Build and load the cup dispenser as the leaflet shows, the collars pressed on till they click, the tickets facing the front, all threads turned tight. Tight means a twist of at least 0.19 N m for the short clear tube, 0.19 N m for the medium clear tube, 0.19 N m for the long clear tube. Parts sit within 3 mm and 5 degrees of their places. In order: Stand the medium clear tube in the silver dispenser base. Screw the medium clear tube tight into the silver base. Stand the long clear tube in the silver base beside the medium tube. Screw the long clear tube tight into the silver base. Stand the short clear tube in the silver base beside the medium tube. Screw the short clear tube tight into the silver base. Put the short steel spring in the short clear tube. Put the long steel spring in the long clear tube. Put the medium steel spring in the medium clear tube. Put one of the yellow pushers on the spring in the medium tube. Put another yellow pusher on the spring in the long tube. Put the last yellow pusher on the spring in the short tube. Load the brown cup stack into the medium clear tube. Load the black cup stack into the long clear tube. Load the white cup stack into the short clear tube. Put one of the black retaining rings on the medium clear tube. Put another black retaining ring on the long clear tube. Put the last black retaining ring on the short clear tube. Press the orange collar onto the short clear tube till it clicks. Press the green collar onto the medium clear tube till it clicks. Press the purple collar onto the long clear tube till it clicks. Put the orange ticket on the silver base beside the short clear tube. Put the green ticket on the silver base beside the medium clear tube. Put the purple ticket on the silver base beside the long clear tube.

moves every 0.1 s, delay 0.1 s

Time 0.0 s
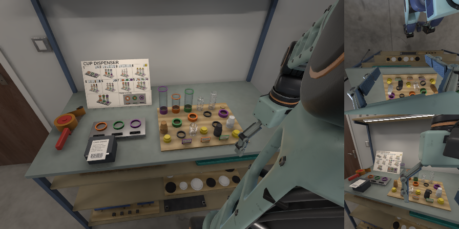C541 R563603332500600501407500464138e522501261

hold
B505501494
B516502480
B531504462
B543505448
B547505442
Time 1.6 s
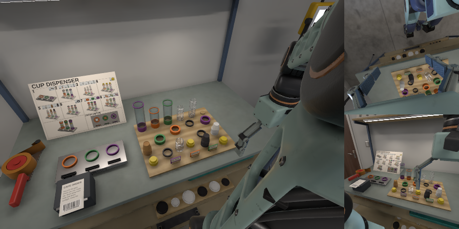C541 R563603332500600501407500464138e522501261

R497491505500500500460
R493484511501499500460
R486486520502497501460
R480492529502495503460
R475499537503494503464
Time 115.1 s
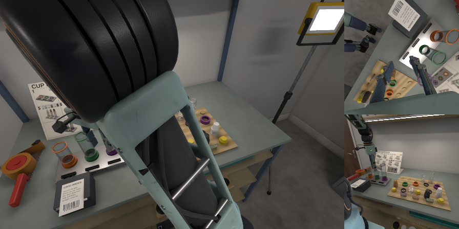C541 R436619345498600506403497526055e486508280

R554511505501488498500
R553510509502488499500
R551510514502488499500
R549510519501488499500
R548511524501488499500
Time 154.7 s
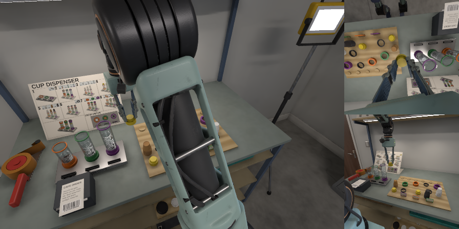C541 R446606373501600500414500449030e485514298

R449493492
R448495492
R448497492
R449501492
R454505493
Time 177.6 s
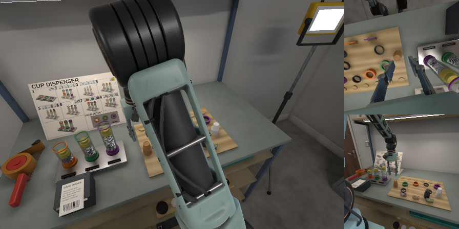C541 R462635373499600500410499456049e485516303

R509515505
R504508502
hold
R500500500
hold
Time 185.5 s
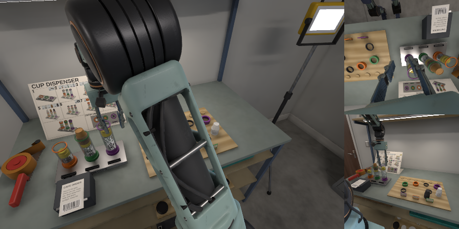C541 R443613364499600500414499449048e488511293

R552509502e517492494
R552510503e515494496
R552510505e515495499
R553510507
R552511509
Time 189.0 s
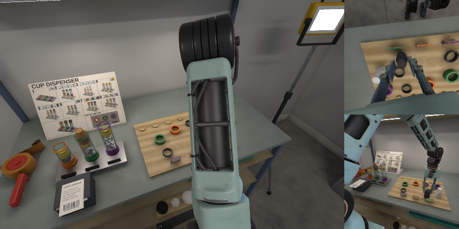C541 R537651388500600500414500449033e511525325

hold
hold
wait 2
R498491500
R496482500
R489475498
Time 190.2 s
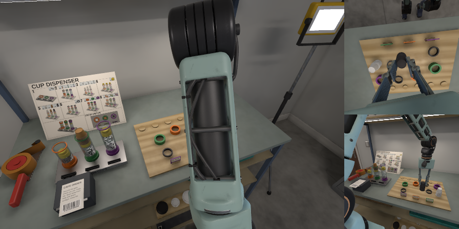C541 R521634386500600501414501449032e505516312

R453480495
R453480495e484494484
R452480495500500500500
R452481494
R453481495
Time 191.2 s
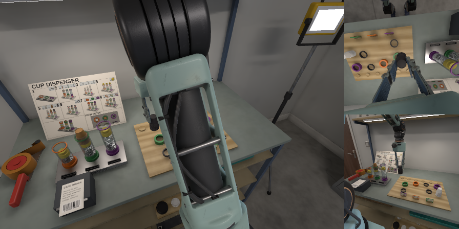C541 R469612380501600500414501449032e490513299

R452481495
R453481495
R453482495
R453483495
R457486495
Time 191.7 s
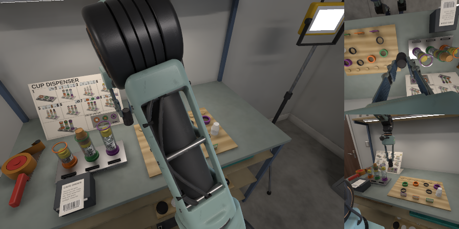C541 R443601376501600500414500449032e482517300

R461489496
R467493497
R472497497e484510502
R480503498
R486506498
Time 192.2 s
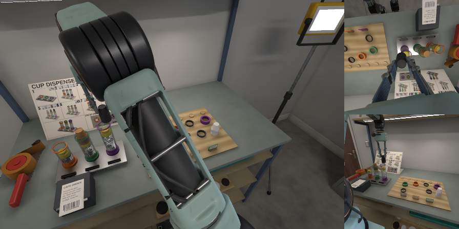C541 R424597374500600500414500449032e473522302

R494505500
R498502500
hold
hold
R500504500
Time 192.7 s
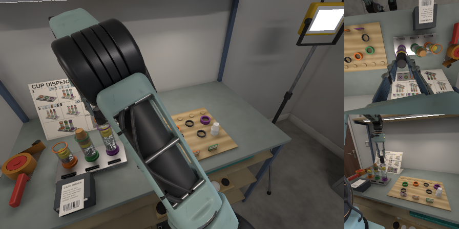C541 R422599374500600500414500449032e472523302

R501508501
R501509501
R500506500
R500503500
hold
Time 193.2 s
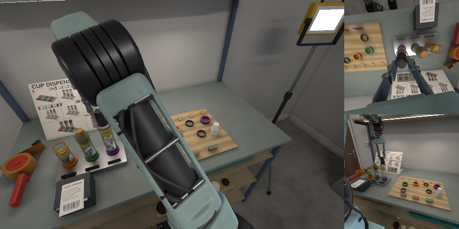C541 R422603374500600500414500449032e472523302

R500500500
hold
R500501500
R500507500
R500515500
R500519500
R500518500
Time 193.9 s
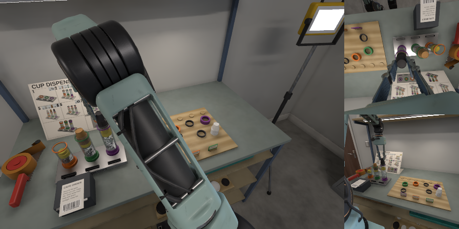C541 R422607374500600500414500449032e471524303

R500515500
R500512500500500500516
R500506500
hold
R500500500
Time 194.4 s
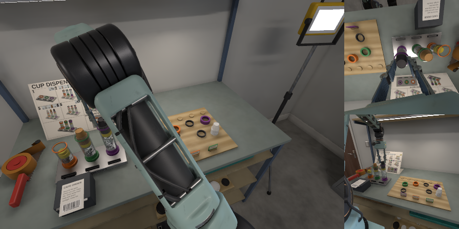C541 R422613374500600500414500449048e471525303

hold
hold
R500488500
R503477500
R515474503
R528480507
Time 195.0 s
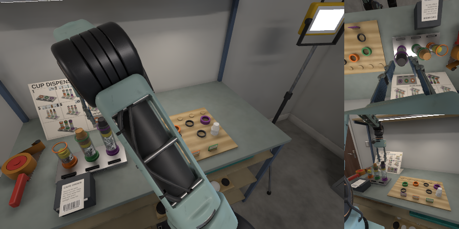C541 R423607374500600500414500449048e473523302

R540490511500501500500
R547499512501501500500
R551506512
R551509512501501501500
R550511512501501501500
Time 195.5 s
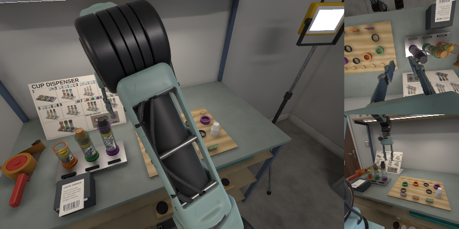C541 R446605380499600501413500450048e485516302

R550512512501501500500
R550513512502501500500e513496501
R550513512502501501500
R550513512502501501500
R551513513
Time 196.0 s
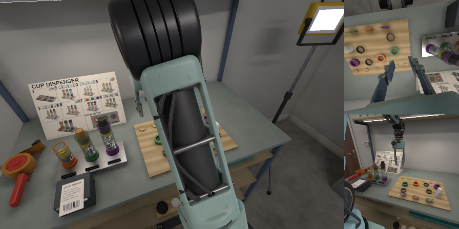C541 R474611387497600504412500452048e493513303

R550512512502501500500
R550513512502502500500
R549513512502502500500
R550513513502501501500
R550513512502501501500
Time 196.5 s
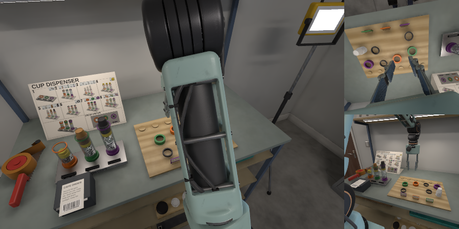C541 R501619395496600507411500454048e502515309

R550513512
R549513512502501500500
R550514513
R549514512502501501500e516512519
R548514512
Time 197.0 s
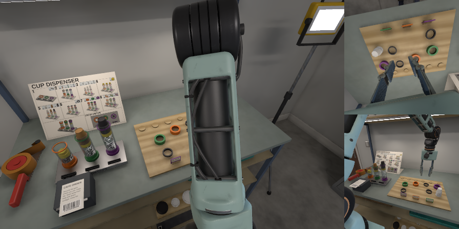C541 R529626402495599510411500455048e511520319

R543515510501501500500
R538515509501501500500
R532515508502501500500
R525514506
R517514504
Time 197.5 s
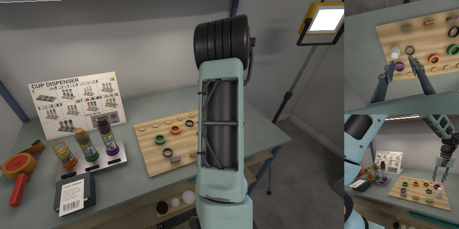C541 R550634407494599512410499457048e520527327

R510513503
R505508502
hold
hold
hold
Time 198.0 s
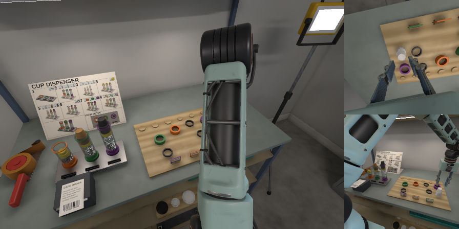C541 R554639408494599512410500457048e522529330

R499510500
R499520501
R499523501
R499520501
R499516501
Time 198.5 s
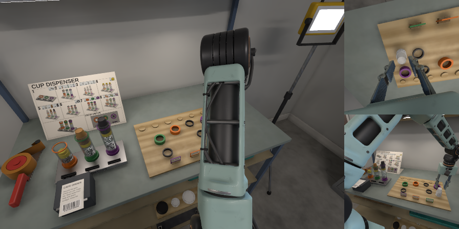C541 R553647408494599512410500457048e523532333

R500513500
R500507500
hold
hold
R500500500500500500478
hold
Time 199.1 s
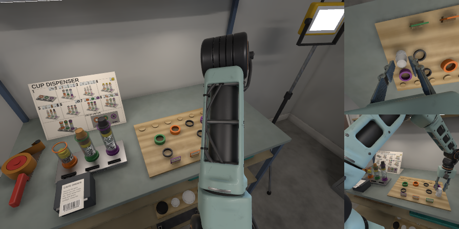C541 R553651408494599513410500457048e523534334

hold
hold
hold
hold
R498491499
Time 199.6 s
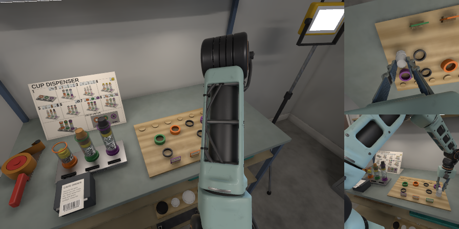C541 R553651408494599513410500457032e523534334

R494482497
R484477493
R474478489
R464479486
R457481483
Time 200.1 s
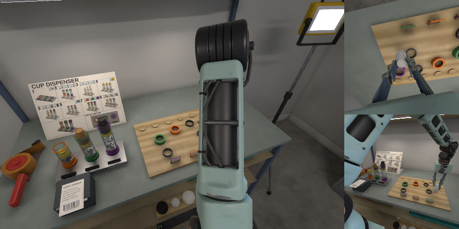C541 R542640404494599513410500457032e517525325

R452483481e474481476
R451485480
R451488480
R451489480
R451490480
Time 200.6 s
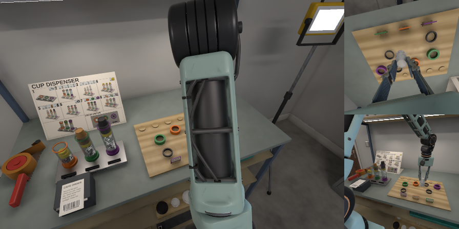C541 R516632393494599513410501457032e505515311

R451490480
R451490480
R450490480
R450491480
R451491481
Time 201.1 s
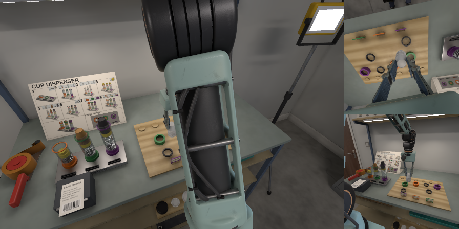C541 R489627382494599513410500457032e499510299

R451490480
R450490480500500500500
R450491480
R451491481e487500487
R451490481
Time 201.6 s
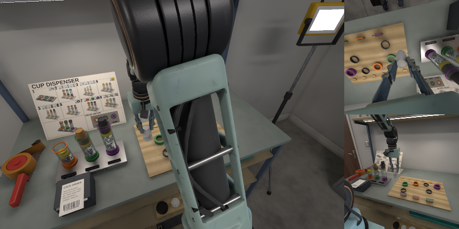C541 R461621370495599513410501457032e493508290

R451490480
R450490480
R450490480
R450491480
R450491481
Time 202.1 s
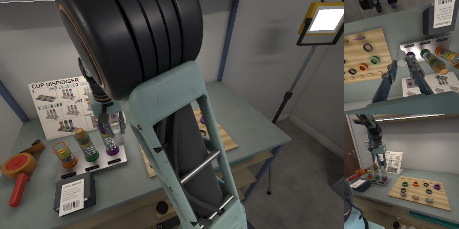C541 R434616359495599513410501457032e485510286

R450491481
R450491482
R449492484
R448493486
R447495490e469518500
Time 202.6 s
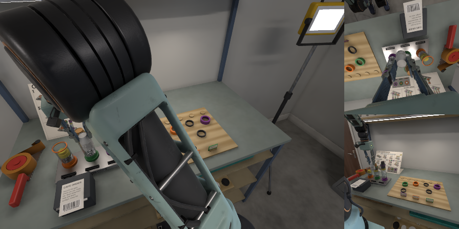C541 R407611349495599512410501457032e473516285

R448496495
R451500502
R457503509
R468505515
R477506518501500501500
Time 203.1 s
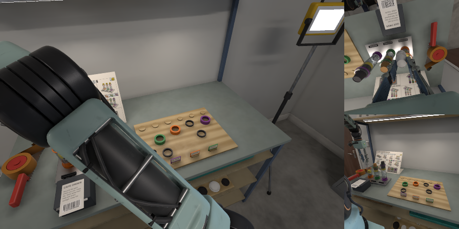C541 R383612351495599512410501457032e456531291

R484506518
R490506515
R495503508
R499501503
hold
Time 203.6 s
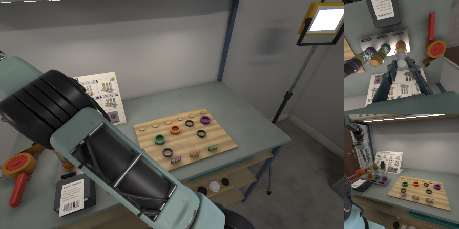C541 R377614357494599512410500457032e452538296

hold
R501505499
R502509498499500500500
R501509498
R500507500
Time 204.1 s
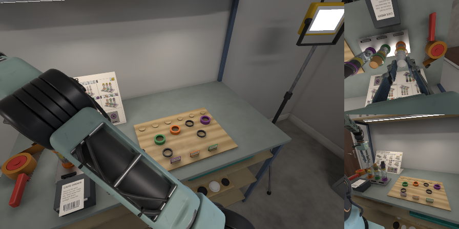C541 R378617356494599512410500457032e452538295

hold
R500501500
hold
hold
R500507500
R500515500
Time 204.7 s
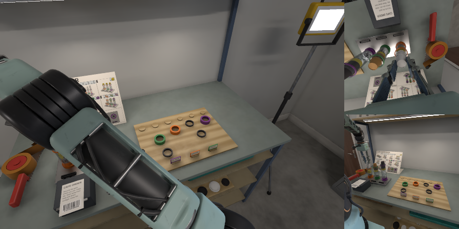C541 R378619357494599512410500457032e451538296

R500519500
R500518499500500501500
R500516499
R500512500500500500516
R500507500500500500500
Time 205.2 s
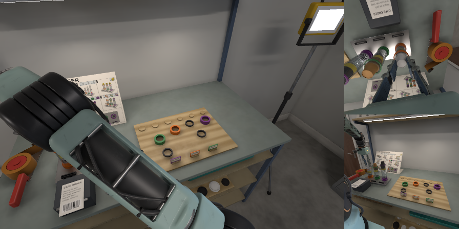C541 R378628356494599512410499457033e450540296

hold
hold
hold
hold
R500488500
R502475500500500500516
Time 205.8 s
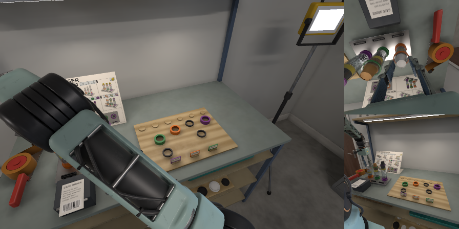C541 R378628356494599512410499457048e451539296

R509466500
R519465499
R534472497499500499500
R546481497499499499500
R553492496
